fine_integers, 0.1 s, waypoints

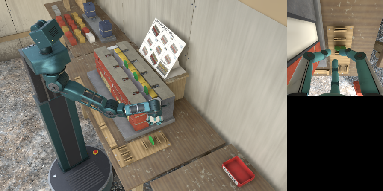R 421 440 949, -1 5 -100, 75 -66 -5, 27, tips 0 -22 153, 18 11 152, -19 11 153. Base. Camera 1275 -312 2245, -58 45 -68, 61 79 0
42078,44050,94858,-28173,-12647,-131,2651,0,-2157,15303,1841,1063,15248,-1891,1092,15262,0,0,0

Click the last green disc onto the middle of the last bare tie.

43892,40463,87315,-28252,-12755,-116,2737,0,-2329,15296,1886,1044,15327,-1855,1086,15250,-40,0,-6
